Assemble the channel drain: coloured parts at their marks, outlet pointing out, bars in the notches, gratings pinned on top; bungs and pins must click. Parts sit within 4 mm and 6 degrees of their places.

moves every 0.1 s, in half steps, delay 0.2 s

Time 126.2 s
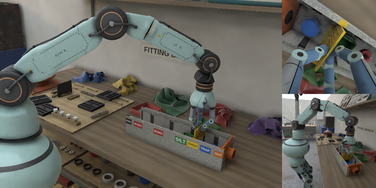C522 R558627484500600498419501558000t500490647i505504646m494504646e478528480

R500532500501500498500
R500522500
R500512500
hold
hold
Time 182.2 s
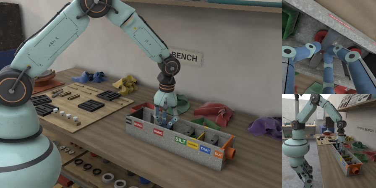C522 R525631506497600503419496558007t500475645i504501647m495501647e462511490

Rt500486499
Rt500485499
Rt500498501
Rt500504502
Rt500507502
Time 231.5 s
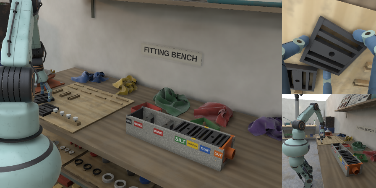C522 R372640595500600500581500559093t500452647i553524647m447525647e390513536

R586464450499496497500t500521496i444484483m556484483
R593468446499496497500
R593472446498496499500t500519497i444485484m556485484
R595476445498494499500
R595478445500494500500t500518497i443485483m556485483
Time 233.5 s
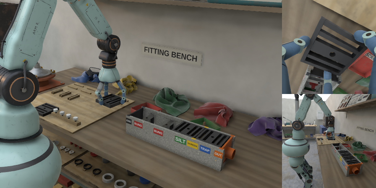C522 R476618534499600500566501575094t500454647i553526647m447527647e429492496

R600488445498494499500
R597488446498496499500
R594490447499496497500
R596492444501496498500
R596494444501496498500
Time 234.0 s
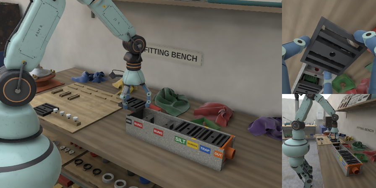C522 R502616519500600499562501578094t500454647i553526647m447527647e441497493

R595498445498496499500
R585506452498496499500
R567514462
R543518477499498497500
R518520491
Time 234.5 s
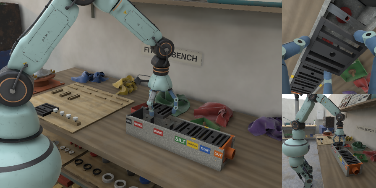C522 R524617506499600500560501580094t500454647i553526647m447527647e456505489

R502514501
R497506501
hold
hold
hold
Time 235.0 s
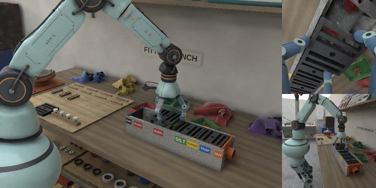C522 R528621504500600499559501581094t500454647i553526647m447527647e459508489

R497496501503500499500
R497500501503502499500
R496502498503502499500
R498504499
R500506500
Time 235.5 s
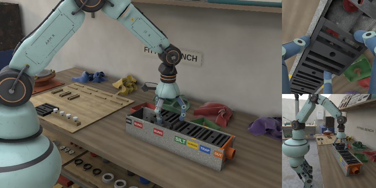C522 R527622504500600501560499580094t500454647i553526647m447527647e458507489

R499508502
R497506501
R498506499
hold
R500500500
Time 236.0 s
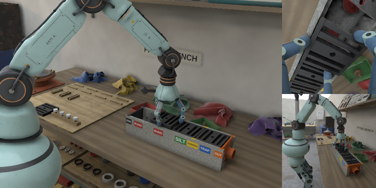C522 R527625504500600501560499580094t500454647i553526647m447527647e460508489

R500496500
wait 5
R500500500t500506500i463488495m537487495
Rt500501500i497499500m503499500
Rt500498500i501501500m498501500
Rt500496500i503502500m497503500
Rt500485500i507506500m493506500
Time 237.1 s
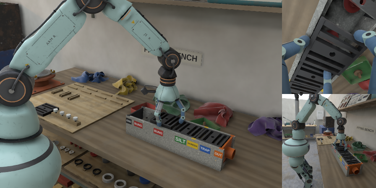C522 R527625504500600501560499580096t500453647i554527647m446527647e460508489

Rt500482500i507507500m493507500
Ri502504499m498504499
Ri498501499m503501499
R500496500
R500486500
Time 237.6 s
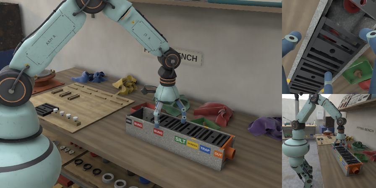C522 R527625504500600501560499580118t500435647i559533647m440533647e460508489

R500476500i499501500
R500474500
R500480500
R500490500
hold
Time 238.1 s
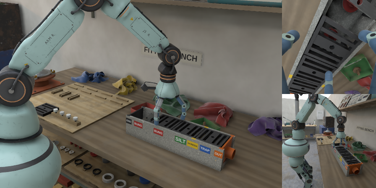C522 R527620504501600501560499580116t500434647i557533647m443533646e457506488

hold
R489502503t500499499i501500500m499501500
R477502511
R457502518t500499500
R439502527
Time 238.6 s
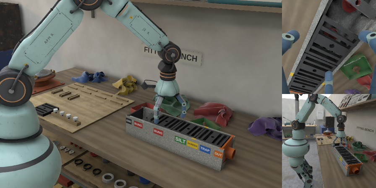C522 R525620505500600501560499580117t500433646i557533647m442533647e456505489

R416504538
R398506547
R389506551
R386506552499498502500
R384506551
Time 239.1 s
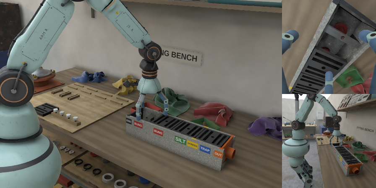C522 R504621514501600501560499580118t500433647i558533647m442533647e442497492

R384506551
R386506552
R386506552
R383508553501498503500
R384506551
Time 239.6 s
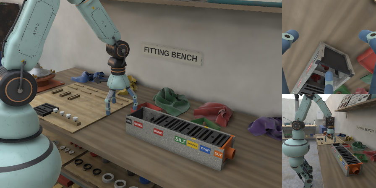C522 R469622530501600500559499581118t500433647i558533647m442533647e427491495

R383506553
R383508553
R388508553501498503500
R385508554
R385510554
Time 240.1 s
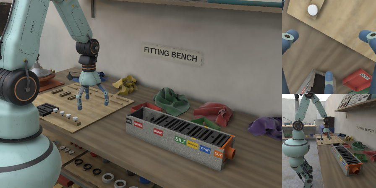C522 R437624545501600500558500581118t500433647i558533647m442533647e416490500

R385512554
R386512552
R383514553
R388518553501498503500
R397522548
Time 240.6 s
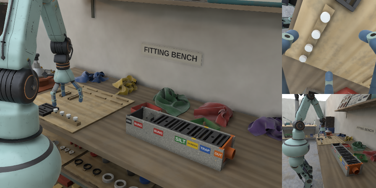C522 R409627557501600500558500582118t500433647i558533647m442533647e406493510

R414528541
R437534531
R469532518
R490526506
R499514502
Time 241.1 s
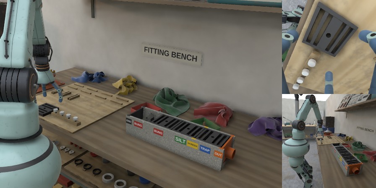C522 R386635568501600500557500582118t500433647i558533647m442533647e397499521

hold
hold
R500506500
R500514500
R499522502
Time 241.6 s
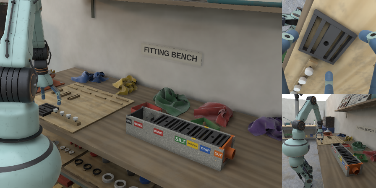C522 R386638568500600500557500582118t500433647i558533647m442533647e397501523

R497528501497500501500
R498526499
R500518500500500500500
R500508500
hold
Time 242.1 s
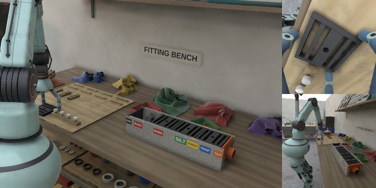C522 R386644568500600499557501582118t500433647i558533647m442533647e396504528

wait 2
Rt500506500i496498500m505497500
hold
Ri496498500
Ri499500500m500501500
Rt500505501i489494501m511494501
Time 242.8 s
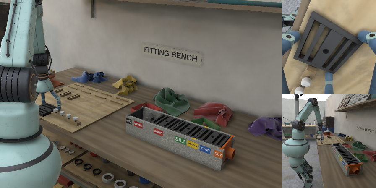C522 R386644568500600499557501582111t500438647i556532646m444532646e396504528

Rt500522499i468482497m532482497
Rt500537495i451472488m550472488
Rt500540493i447472484m553471484
Ri447476484m553475483
Rt500531494i445479483m555479483
Rt500527494i444480482m556481482
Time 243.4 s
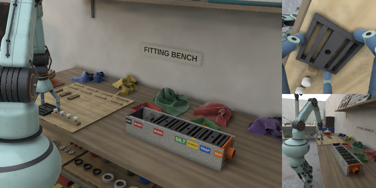C522 R385644568500600499557501582095t500450647i553523647m447523647e396504528

Ri444481482
Rt500526494m557481481
R500494500t500525494i443481481
R500484500
R508466497500504500500t500523495i444482482m556483482
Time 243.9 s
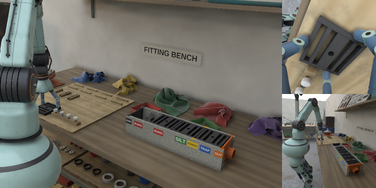C522 R386644568500600499557501582094t500452647i553524647m447524647e396504528

R520444492500508500500
R540430482500516500500t500522496i444483483m556484483
R565430475500524500500
R586440468500530500500t500521496i444484483m557484483
R597452464500534500500
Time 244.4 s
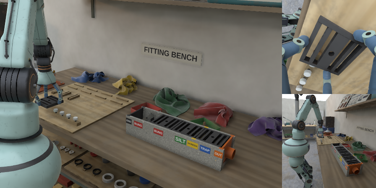C522 R394630565499600499566501575094t500452647i553525647m447525647e401495515

R598462462498536499500t500519497i443485483m557485483
R601470460499540497500
R606474460499542497500t500518497
R606478460498542499500t500517497i443485483m558486482
R608482461498544499500
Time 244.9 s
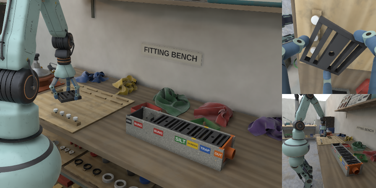C522 R421620554499600499588501547094t500452647i553526647m447525647e410489501

R606484460499546497500t500516497i442486482
R606484460499546497500m558486482
R606486460499544497500t500515498m558487482
R608490461499544497500t500514498i441487482m559487482
R607490462499544497500
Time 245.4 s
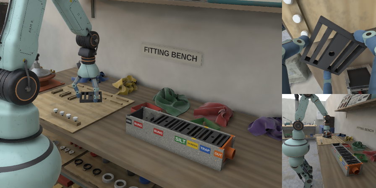C522 R453616542498600500600502502094t500453647i553526647m447526647e418489495

R606490460499544497500t500513498m559488482
R606490460499542497500i441488482
R609494459499540497500t500512498
R608496461499538497500
R606498460499536497500
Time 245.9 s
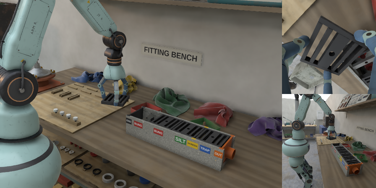C522 R479614532499600500594501466095t500453647i553526647m447526647e429492494

R605502462499532497500
R594510465498526499500
R574520473498518499500
R547524483499510497500
R519522494499504497500
